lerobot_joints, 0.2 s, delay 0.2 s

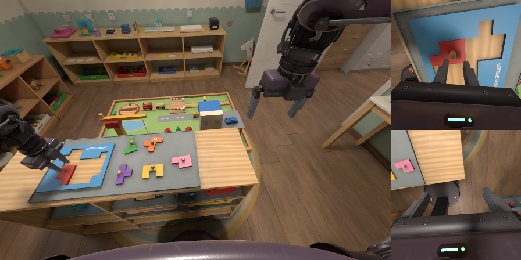R joints -24 142 43 111 -77 45 146, 424 -239 338, 0 0 -100, 0 -100 0, 110. L joints 106 75 -124 78 -72 8 -7, 431 535 71, 1 0 -100, 99 -16 1, 29. Torso joints 696. Base. Camera 121 -11 625, 65 -2 -76, -4 -100 -1
{"right_j1.pos": -24.3, "right_j2.pos": 141.8, "right_j3.pos": 43.5, "right_j4.pos": 110.6, "right_j5.pos": -76.9, "right_j6.pos": 44.6, "right_j7.pos": 146.5, "right_grip.pos": 100, "left_j1.pos": 106.0, "left_j2.pos": 75.5, "left_j3.pos": -124.2, "left_j4.pos": 77.9, "left_j5.pos": -72.4, "left_j6.pos": 8.1, "left_j7.pos": -6.5, "left_grip.pos": 27, "t1.pos": 695.5, "forward.pos": 0.0, "left.pos": 0.0, "turn_left.pos": 0.0}

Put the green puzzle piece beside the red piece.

{"right_j1.pos": -24.3, "right_j2.pos": 141.8, "right_j3.pos": 43.4, "right_j4.pos": 110.5, "right_j5.pos": -76.9, "right_j6.pos": 44.6, "right_j7.pos": 146.5, "right_grip.pos": 100, "left_j1.pos": 102.1, "left_j2.pos": 65.0, "left_j3.pos": -119.5, "left_j4.pos": 81.3, "left_j5.pos": -72.4, "left_j6.pos": 8.2, "left_j7.pos": 7.2, "left_grip.pos": 27, "t1.pos": 695.5, "forward.pos": 0.0, "left.pos": 0.1, "turn_left.pos": 0.0}
